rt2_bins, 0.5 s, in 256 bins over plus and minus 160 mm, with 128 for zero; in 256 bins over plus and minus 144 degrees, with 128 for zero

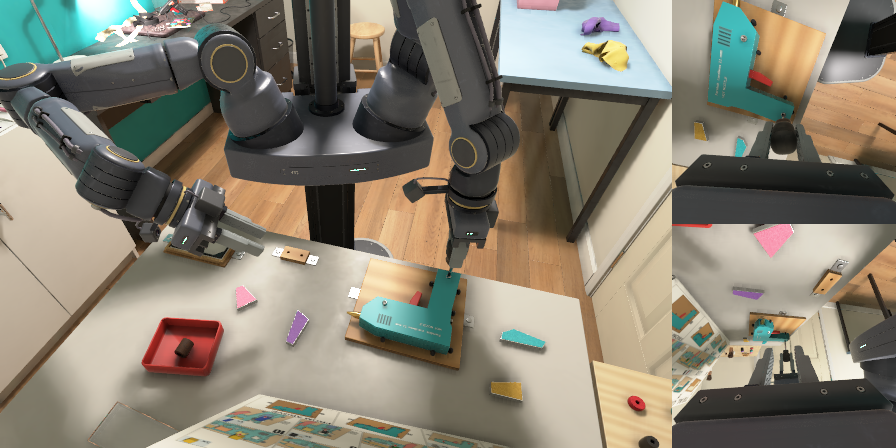R 412 -134 163, 0 78 -62, -100 0 0, 30. L 418 204 109, -1 2 -100, -99 15 1, 31. Base. Camera 850 -16 616, -72 2 -70, 6 100 -2

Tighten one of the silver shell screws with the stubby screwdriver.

0 128 128 128 128 128 128 186 127 129 128 128 128 71 255 128 128 128
